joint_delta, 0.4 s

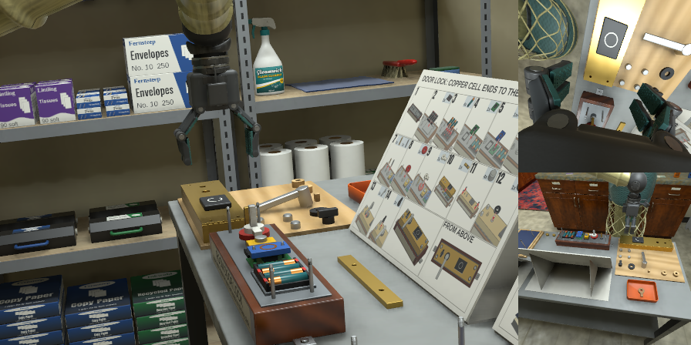R joints 109 26 73 116 -78 -76 -9, 595 44 146, 0 -1 -100, 100 8 0, 102. Torso joints 643. Camera 510 -1206 381, 12 97 -21, 99 -14 -8

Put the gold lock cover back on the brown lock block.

R471397500451483527562500
